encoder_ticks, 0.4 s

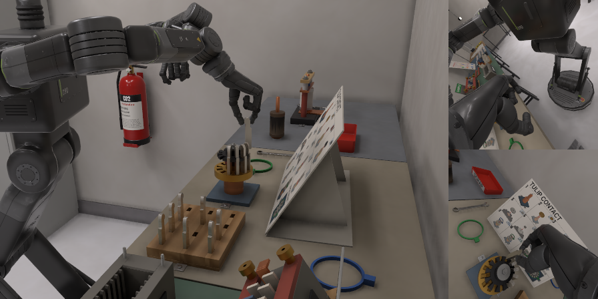R joints 107 31 -105 95 71 -59 59, 559 -80 1112, 3 1 -100, 97 23 3, 4, tips 16 34 124, 16 60 125, 6 45 63, -10 43 56, -22 42 51. L joints 91 54 -75 108 129 -88 -62, 338 171 1152, 0 0 -100, 51 86 0, 30, tips 16 -16 107, 16 -78 108, 6 -43 74, -10 -40 66, -21 -39 59. Torso joints 377. Base. Camera 554 -1136 1430, -5 93 -36, 100 5 -1
3262,2401,856,3127,2855,1377,2720,4,16,34,124,16,60,125,6,45,63,-10,43,56,-22,42,51,3086,2667,1195,3277,3517,1042,1338,30,16,-16,107,16,-78,108,6,-43,74,-10,-40,66,-21,-39,59,377,0,0,2048

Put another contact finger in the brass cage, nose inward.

3256,2406,855,3129,2851,1383,2714,0,18,50,118,19,44,119,6,45,63,-11,44,56,-21,41,51,3086,2667,1195,3277,3517,1042,1338,30,16,-16,107,16,-78,108,6,-43,73,-10,-40,66,-21,-39,60,377,0,0,2048
